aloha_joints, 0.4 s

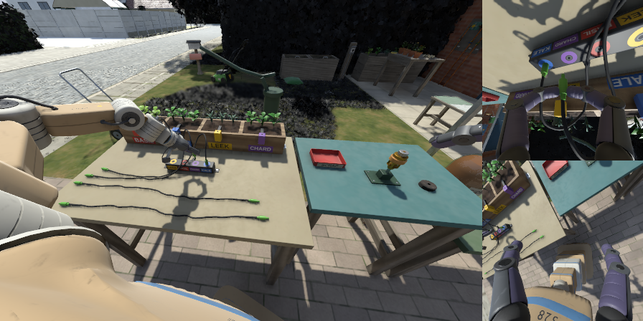R joints 146 36 -88 112 -84 35 -84, 359 -177 1218, 37 24 -90, -13 -94 -31, 126, tips 0 -74 146, 0 74 147. L joints 103 77 -114 99 -42 -8 20, 482 486 905, 57 -7 -82, 1 100 -8, 8, tips 0 13 130, 0 -11 131. Torso joints 483. Base. Head 29 42. Camera 95 42 1359, 65 35 -67, 48 -88 0
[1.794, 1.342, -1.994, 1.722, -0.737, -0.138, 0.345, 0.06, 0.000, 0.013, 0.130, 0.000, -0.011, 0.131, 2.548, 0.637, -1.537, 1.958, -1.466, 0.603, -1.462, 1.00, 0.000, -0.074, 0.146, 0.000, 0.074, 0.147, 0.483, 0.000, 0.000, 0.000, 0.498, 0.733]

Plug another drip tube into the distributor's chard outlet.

[1.688, 1.350, -2.029, 1.712, -0.565, -0.186, 0.226, 0.00, 0.000, -0.007, 0.114, 0.000, 0.020, 0.104, 2.548, 0.637, -1.537, 1.958, -1.466, 0.602, -1.462, 1.00, 0.000, -0.074, 0.146, 0.000, 0.074, 0.147, 0.483, 0.000, 0.000, 0.000, 0.498, 0.733]
